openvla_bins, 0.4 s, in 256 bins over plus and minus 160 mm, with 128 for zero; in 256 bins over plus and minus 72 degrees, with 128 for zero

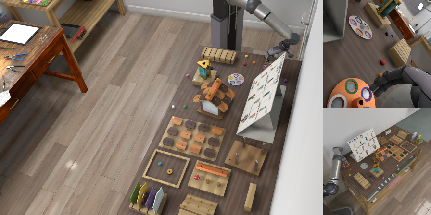R 675 -283 2031, 13 62 77, -95 -14 28, 28, tips 12 19 105, 20 60 105, 6 59 105, -8 34 56. Base. Camera 1527, -13 -63 -77

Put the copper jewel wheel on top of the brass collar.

130 135 138 128 128 128 89 128 128 128 128 128 128 128 128 128 128 128 128 128 128 128
